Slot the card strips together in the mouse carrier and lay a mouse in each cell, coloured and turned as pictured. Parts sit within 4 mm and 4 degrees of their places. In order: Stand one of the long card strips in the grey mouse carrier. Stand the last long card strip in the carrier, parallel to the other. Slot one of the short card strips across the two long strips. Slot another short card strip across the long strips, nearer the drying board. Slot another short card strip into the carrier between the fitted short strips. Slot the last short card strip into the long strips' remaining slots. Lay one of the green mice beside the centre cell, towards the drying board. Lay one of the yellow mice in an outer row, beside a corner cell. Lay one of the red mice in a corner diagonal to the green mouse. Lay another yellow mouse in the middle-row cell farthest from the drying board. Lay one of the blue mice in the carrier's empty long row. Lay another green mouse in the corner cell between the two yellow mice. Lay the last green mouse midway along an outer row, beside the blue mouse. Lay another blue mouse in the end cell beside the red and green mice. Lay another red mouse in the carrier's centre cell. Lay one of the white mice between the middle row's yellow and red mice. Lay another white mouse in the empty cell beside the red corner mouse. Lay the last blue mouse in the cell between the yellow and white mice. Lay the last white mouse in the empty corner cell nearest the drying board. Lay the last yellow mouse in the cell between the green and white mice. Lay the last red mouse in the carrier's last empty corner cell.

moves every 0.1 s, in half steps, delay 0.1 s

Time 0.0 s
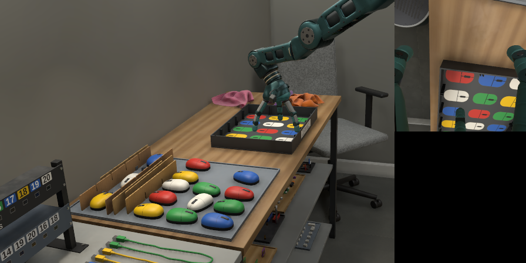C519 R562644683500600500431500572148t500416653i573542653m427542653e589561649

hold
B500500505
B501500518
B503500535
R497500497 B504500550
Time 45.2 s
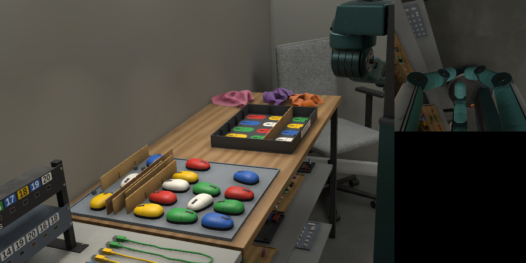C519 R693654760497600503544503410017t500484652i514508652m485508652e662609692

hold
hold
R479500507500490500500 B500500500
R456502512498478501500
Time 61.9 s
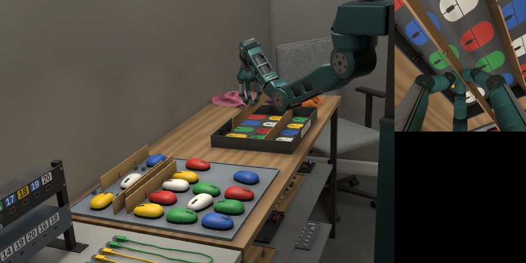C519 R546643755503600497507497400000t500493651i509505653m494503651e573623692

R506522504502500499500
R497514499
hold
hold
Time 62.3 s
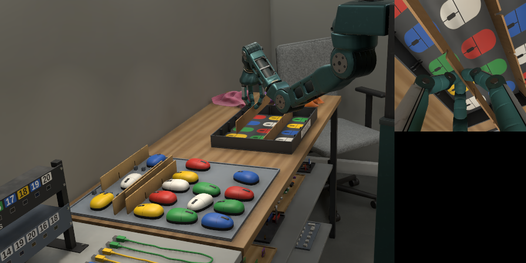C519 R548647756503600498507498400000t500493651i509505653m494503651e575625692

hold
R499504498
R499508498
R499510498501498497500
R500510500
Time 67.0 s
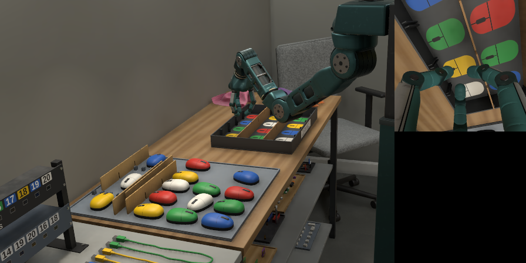C519 R532649744496600501528502404026t500479653i518511652m482511652e571631684

R408484423507466510500
R403486420509464510500
R398488417509464510500
R396492414509464510500
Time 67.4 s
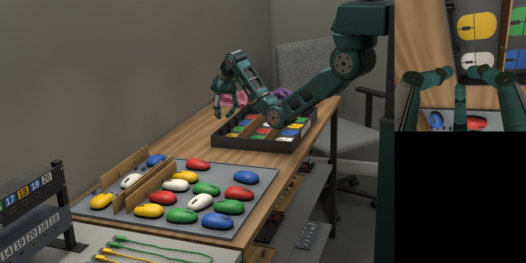C519 R512645728488599506551511415026t500479653i518511652m482511652e563633675

R396494412511466509500
R393494410511468509500
R393496410511470509500
R393498410511472509500
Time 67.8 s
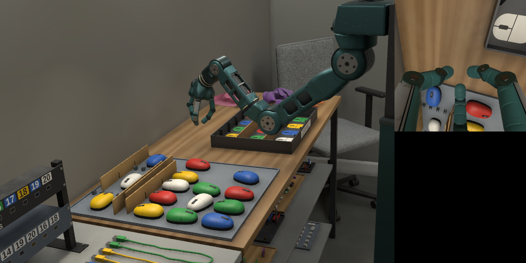C519 R485643706479597510572523434026t500479653i518511652m482511652e553633661

R396498412511476509500
R396500414513478506500
R402504418513480508500
R405504421511484509500
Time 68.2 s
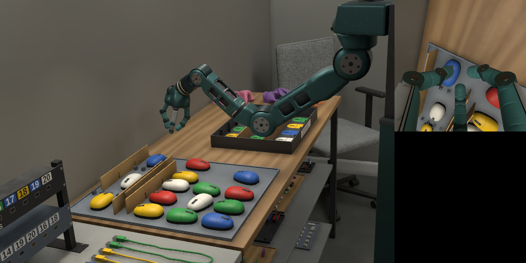C519 R465643690473595514580530449026t500479653i518511652m482511652e546630653

R411508426509490510500
R415508433508494512500
R422512441506494513500
R429514449506496513500
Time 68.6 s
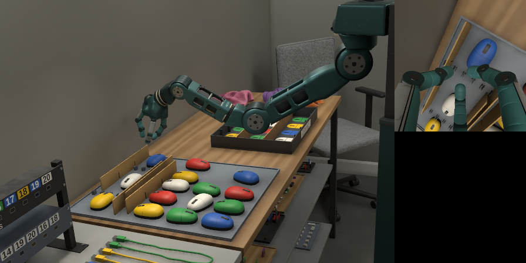C519 R445645673465592518582539459026t500479653i518511652m482511652e539624643

R439518461504496513500
R449522472504496513500
R466526486503496510500
R484530495
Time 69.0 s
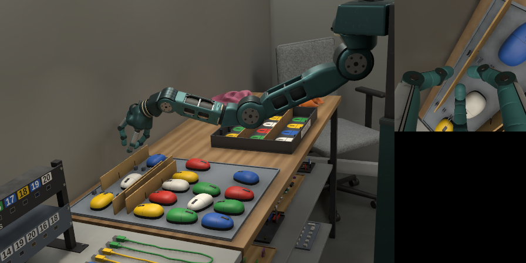C519 R430650663456587521580549464026t500479653i518511652m482511652e534616638

R496526501499500503500
hold
hold
R503500501
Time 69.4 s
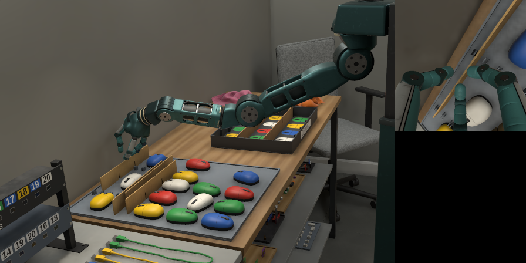C519 R428654663454587520579550464026t500479653i518511652m482511652e534616638

hold
hold
R501506502
R501512502
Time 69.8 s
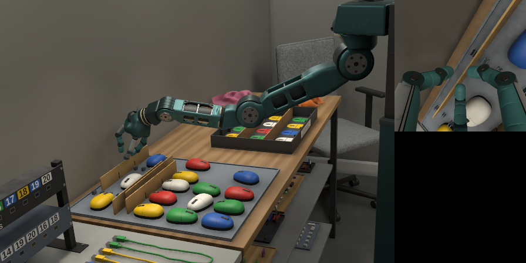C519 R429654663454587520579550464026t500479653i518511652m482511652e534616638

R503516501
R502516499
R500522500
R500526500
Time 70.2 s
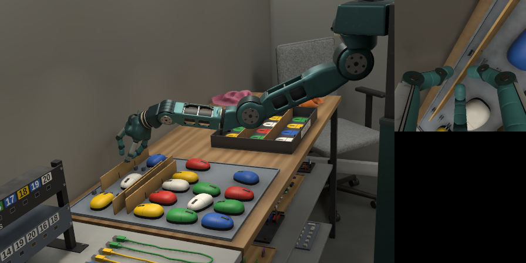C519 R429657664454587520579550464026t500479653i518511652m482511652e535617638

R500526500
R500524500
R500514500
R500506500
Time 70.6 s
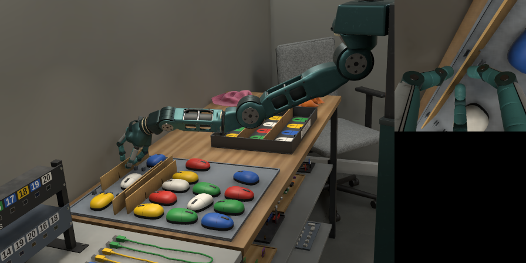C519 R429663664455587520579550464026t500479653i518511652m482511652e534617638

R506502498
R510500497
R513500494
R513500494
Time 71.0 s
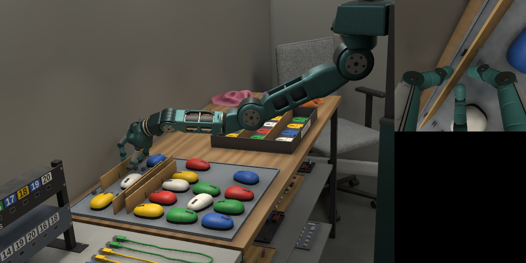C519 R430663663454587520579550464026t500479653i518511652m482511652e536619637

hold
hold
hold
hold
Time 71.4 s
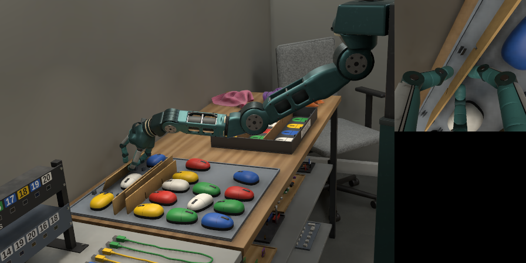C519 R431663662454587520579550464026t500479653i518511652m482511652e537622637

hold
hold
R499498503
hold
hold
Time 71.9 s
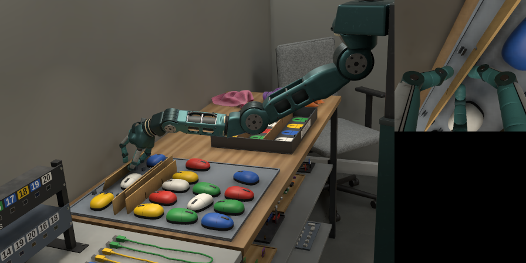C519 R431663663454587520579550464026t500479653i518511652m482511652e537622637

hold
Rt500505500i496498500m504498500
hold
Rt500505500i496498500m504498500
Rt500505500i496497500m504497500
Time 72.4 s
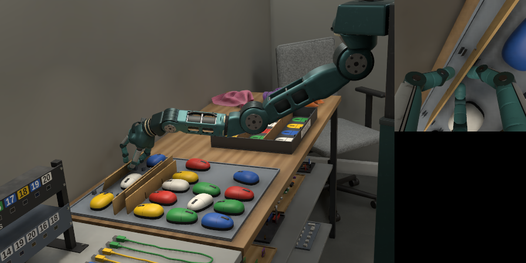C519 R431663663454587520579550464020t500483653i516509652m484509653e537622637

Rt500505500i496498500m504498500
Rt500505500i496497500m504497500
Rt500505500i495497500m505497500
Rt500501500i495497500m505497500
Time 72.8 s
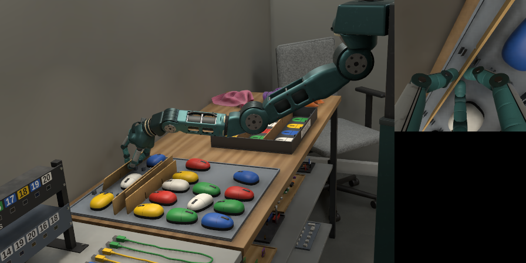C519 R431663663454587520579550464010t500488653i512507653m488507653e537622637

Ri497498499m505497499
Rt500500499i499500499m506496499
Rt500507497i493496496m507496496
Rt500516493i483490490m515491490
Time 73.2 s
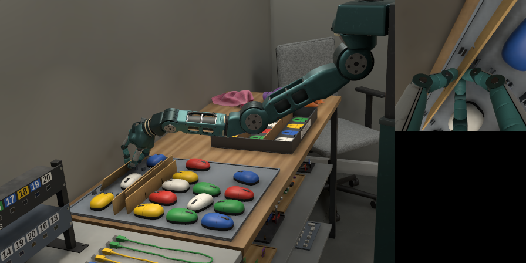C519 R431663663454587520579550464005t500488653i509505653m492505653e537622637

Rt500523487i475485482m523487482
Rt500524486i475485481m524486481
R500496500
R500488500t500523486i477486482
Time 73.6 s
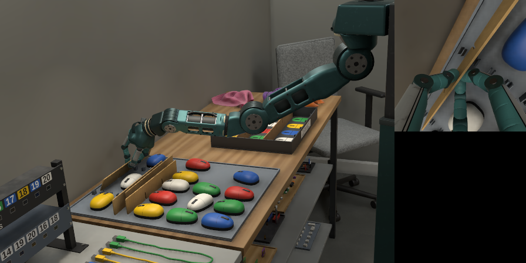C519 R431663663454587520579550464000t500490653i506504652m494503652e537622637

R500474500i477486482
R502458499
R502442499
R500430500
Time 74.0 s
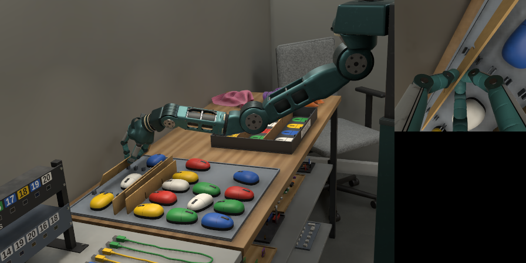C519 R431658663454587520579550464000t500490653i506504652m494503652e537622637

R500442500
R500472500
hold
Ri478486482m522486481
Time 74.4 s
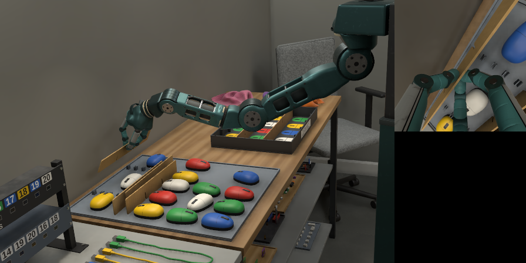C519 R431647663454587520579550464000t500490653i506504652m494503652e536619637

Ri478486482m522486481
R500498500i478486482m522486481
R500492500i478485483m522486482
R508486506500502500500i478485483m522486482
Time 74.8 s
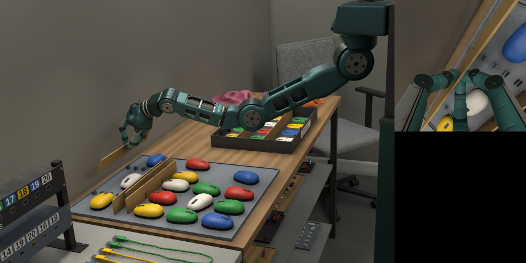C519 R431647663454587520579550464000t500490653i506504651m494503652e536619637

R520486517497508499500t500523485i478485482m522486482
R535490531492514496500i478485482m522486482
R549490541490516495500i478485482m522486482
R560492550487520494500i478485483m522485482
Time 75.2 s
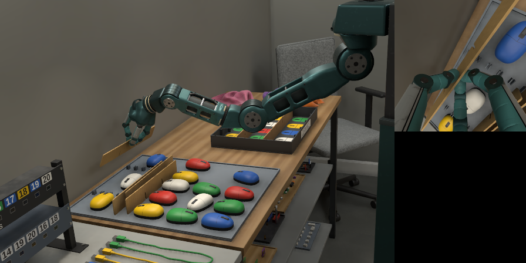C519 R437644667457588520577547457000t500490653i506504652m494503652e538622640

R571492557487524494500i479485483m522485482
R579494563486526494500i479485483m521485482
R587494568486530494500i479485483m521485482
R594494575485532492500i479485482m521485482
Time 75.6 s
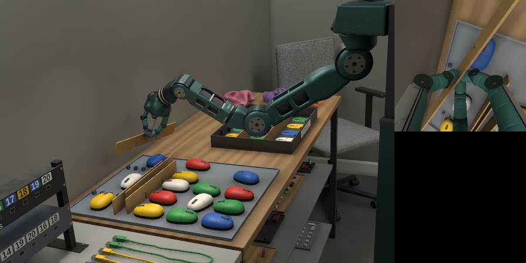C519 R451642678463591518571540442000t500490653i506504652m494503652e542627644

R600494577485532492500i479485482m521485482
R606496581486534494500i479485483m521485482
R609496584486536494500i479485483m521485482
R614496585486538494500i479485483m521485482
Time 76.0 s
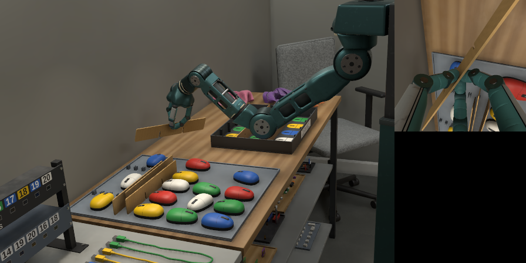C519 R472641694471594516555530422000t500490653i506504651m494503652e548632653

R616496585487538494500i479485483m521485482
R616498586487538494500i479484483m521485482
R617498588487540494500i479484483m521485482
R618500586489540493500t500524485i480484483m521485482
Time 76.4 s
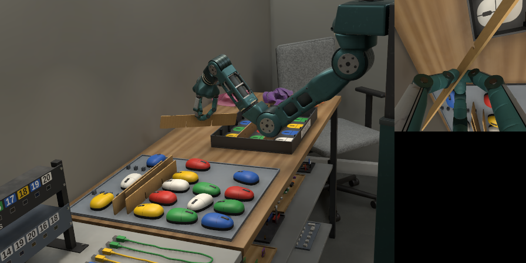C519 R498641712478597513532520407000t500490653i506504651m494503652e556635664

R615500583491538492500i480484483m521485482
R612500579491536492500i480484483m521484482
R611500578492536494500i480484483m521484482
R608502574494536494500i480484483m521484482
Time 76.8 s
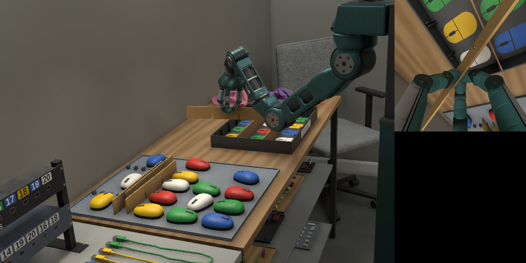C519 R526641733486599510501510401000t500490653i506504651m494503652e567634678

R603504572493534492500i480484483m520484482
R595506566495530491500i480484484m520484483
R589506560495528491500i480484484m520484483
R580508554495526491500i480484484m520484483
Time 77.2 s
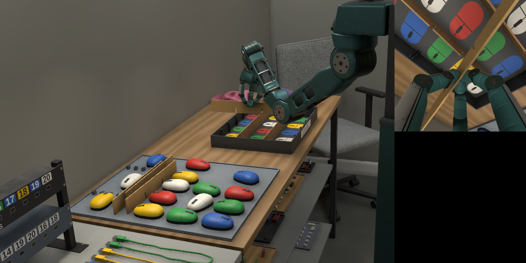C519 R546642746493599508480506402000t500490653i506504651m494503652e573631685

R570508549498522492500i480484484m520484483
R557512538499518492500i480484484m520484483
R545516530498514492500i480484484m520484483
R528518520498508494500i480484484m520484483
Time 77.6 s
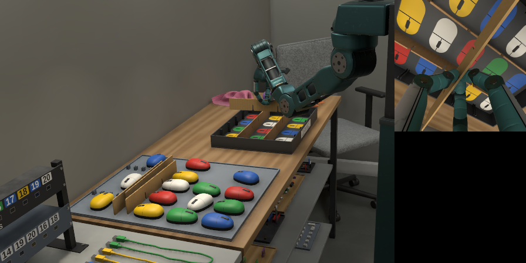C519 R562644756500600505463505407000t500490653i506504652m494503652e579629691

R511520509i480484484m520484483
R503518501501500497500i480484484m520484483
Ri481484484m520484483
R497502499i481483484m520484483
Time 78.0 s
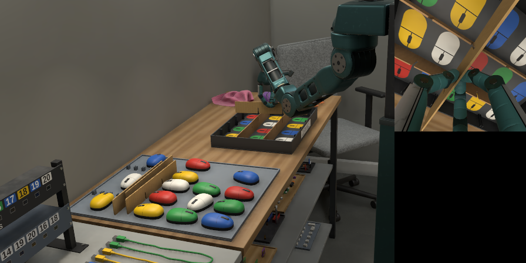C519 R566648759503600504460505408000t500490653i506504652m494503652e581629692

Rt500524484i481483484m520484483
Ri481483484m520484483
Ri481483484m519484483
Ri481483484m519484483
Ri481483484m519484483
Ri481483484m519484483
Ri481483484m519484483
Ri481483484m519484483
Ri481483484m519484483
Ri481483484m519484483
R502502499496500501500i481483484m519484483
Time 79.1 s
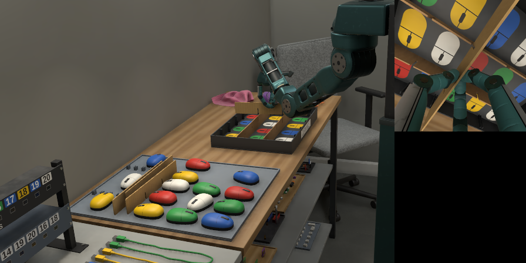C519 R566648759503600505460506408000t500490652i506504652m494503652e581629692

R500504500494500502500i481483484m519484483
R501506502i482483484m519484483
R501508502t500525484i482483484m519484483
R500512500499500498500i482483485m519484484
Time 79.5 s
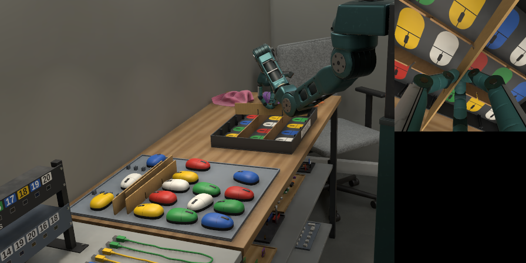C519 R566649759502600502460503408000t500490652i506504652m494503652e581629692

R500512500i482483485m519484484
R498508501i482483485m519484484
R496504501i482483485m518484484
R498504501i482483485m518484484
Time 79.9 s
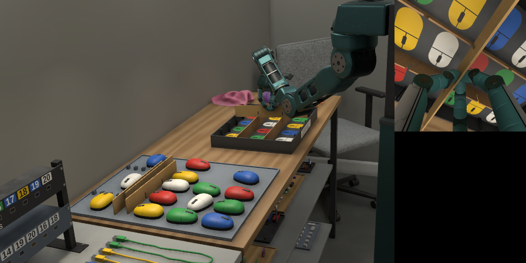C519 R566651759503600502460503408000t500490652i506504652m494503652e581629692

R500506500i482483485m518484484
R502510499501500502500i482483485m518484484
R502512499501500504500i482483485m518484484
R504514499501500504500i482483485m518484484
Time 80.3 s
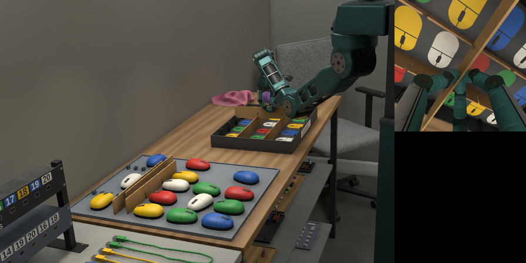C519 R566653759502600502460503408000t500490652i506504652m494503652e581630691

R501514497501500504500i482483485m518484484
R501510497i482483485m518483484
Ri482483485m518483484
Ri482483485m518483484
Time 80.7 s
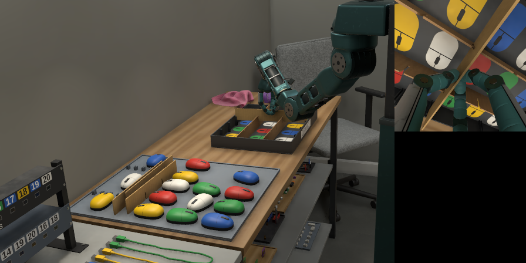C519 R566656759500600503460503408000t500490652i506504652m494503652e583632690

Ri483483485m518483484
R500502500i483483485m518483484
R500510500i483483485m518483484
R502520499i483483485m518483484
R502524499t500525483i483483485m518483484
R502524499i483483485m517483484
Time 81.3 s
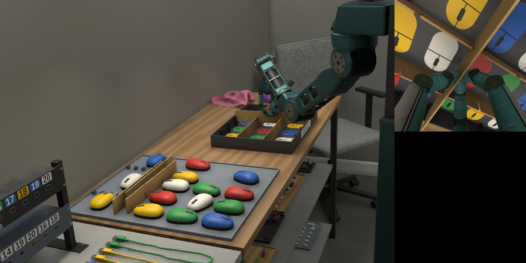C519 R566658759500600503460503408000t500490652i506504651m494503652e583633689

R500520500i483483485m517483484
R500516500i483483485m517483484
R502510499i483483485m517483484
R500506500i483483486m517483485
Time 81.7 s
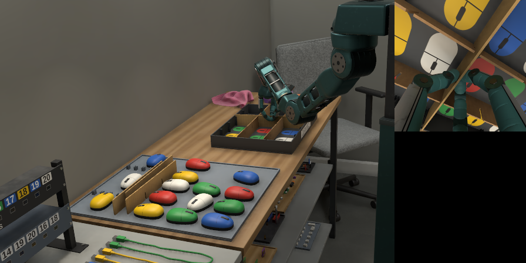C519 R566662759500600503460503408000t500490652i506504651m494503652e583635688

Ri483483486m517483485
R500500500i483483486m517483485
Ri483483485m517483485
Ri483483485m517483485
Rt500520488i486488490m514488489
Rt500507497i495495497m505495497
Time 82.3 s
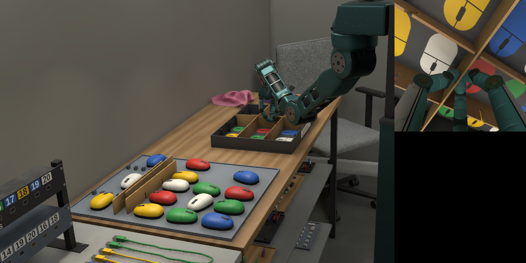C519 R566663759500600503460503408000t500490652i506504652m494503652e584635688

Rt500499500i501500500m499500500
Rt500499500
Rt500499499i501501499m499501499
Rt500499499i502501499m498501499
Rt500496499i506503500m494503500
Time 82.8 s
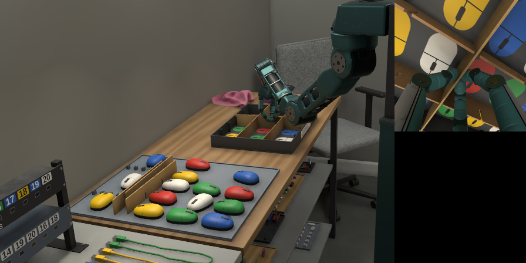C519 R566663759500600503460503408004t500487653i508504652m493504652e584635688

Rt500495500i507504501m493504501
Rt500497500i507504501m493504501
Ri503502501m497502501
R500498500t500501500
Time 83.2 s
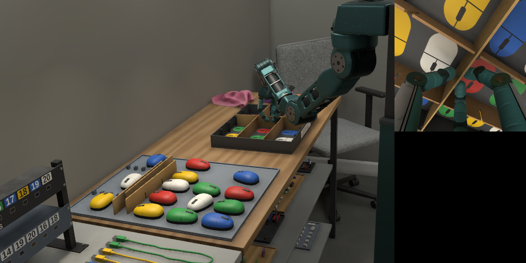C519 R566663759500600503460503408016t500483652i514508652m486508652e584635688

R500480500i499499500m501500500
R497462499
R487458487500496500500
R476464472500492500500
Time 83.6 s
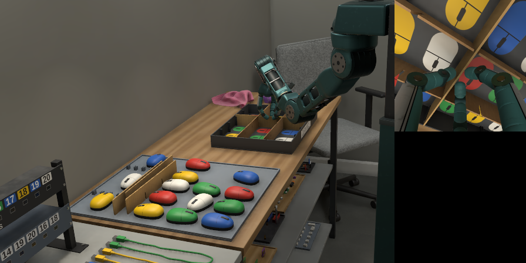C519 R566659759500600503460503408017t500484652i514508652m485508653e583634689

R464468459499488498500
R452472448497484499500
R442476439497480499500
R437480430497478499500
